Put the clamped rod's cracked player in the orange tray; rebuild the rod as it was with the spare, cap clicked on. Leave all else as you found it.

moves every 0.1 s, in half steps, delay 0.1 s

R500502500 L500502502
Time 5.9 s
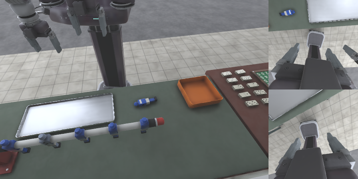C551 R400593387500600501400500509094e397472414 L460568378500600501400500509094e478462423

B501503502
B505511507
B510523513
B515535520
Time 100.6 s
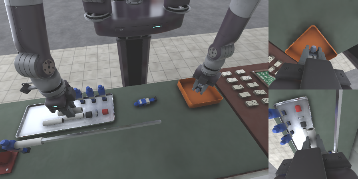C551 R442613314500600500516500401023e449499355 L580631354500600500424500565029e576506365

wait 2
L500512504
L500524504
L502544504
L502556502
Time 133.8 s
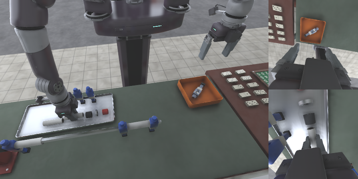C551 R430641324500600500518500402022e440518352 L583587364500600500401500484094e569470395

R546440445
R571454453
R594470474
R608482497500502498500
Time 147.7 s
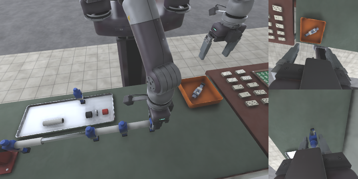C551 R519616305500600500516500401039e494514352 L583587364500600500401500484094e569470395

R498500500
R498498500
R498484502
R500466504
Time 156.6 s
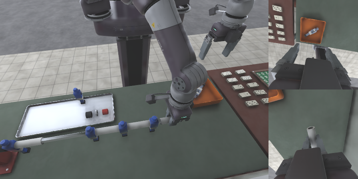C551 R534619307500600500516500401023e501519353 L583587364500600500401500484094e569469395

R417500489
R415500488500500502500
R427502489
R446500492
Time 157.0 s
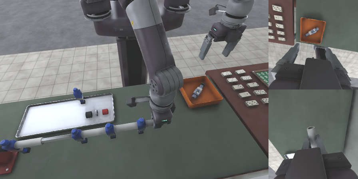C551 R517619305500600500516500401023e492515350 L583587364500600500401500484094e569469395

R470500498
hold
hold
hold
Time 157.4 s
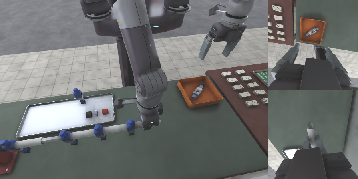C551 R512619304500600500516500401023e490514350 L583587364500600500401500484094e569469395

R500502502500500500515
hold
hold
hold
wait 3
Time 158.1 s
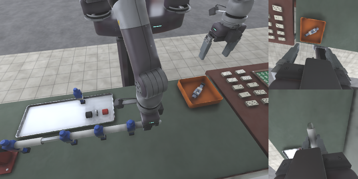C551 R512619304499600500516500401038e490514350 L583587364500600500401500484094e569469395

R500500500
R500492500
R500478502
R497458508
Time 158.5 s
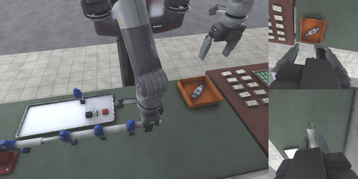C551 R512618304499600500516500401038e490513350 L583587364500600500401500484094e569469395

R493438516
R480440533
R464464560
R443488576502500500505
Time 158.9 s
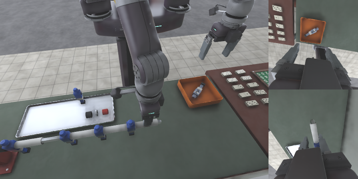C551 R509607308500600499516499401038e487501356 L583587364500600500401500484094e569469395

R425498575
R412500564
R404502554
R401502548
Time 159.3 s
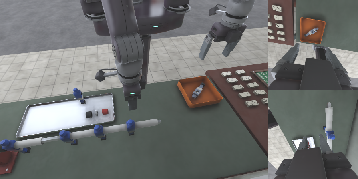C551 R494605322500600500516500401043e477492363 L583587364500600500401500484094e569469395

R397502545500498502500
R397502545
R397502545
R399502548
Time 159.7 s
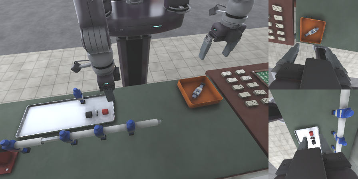C551 R473605331500600499517499402043e466487367 L583587364500600500401500484094e569469395

R399502548
R397502545
R397504545
R399512544
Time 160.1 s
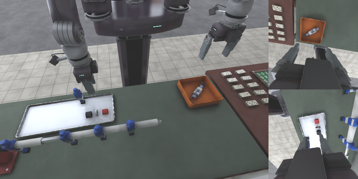C551 R453605340501600499517499402043e454485372 L583587364500600500401500484094e569469395

R403524538
R424534527502498502500
R451538515
R476530506
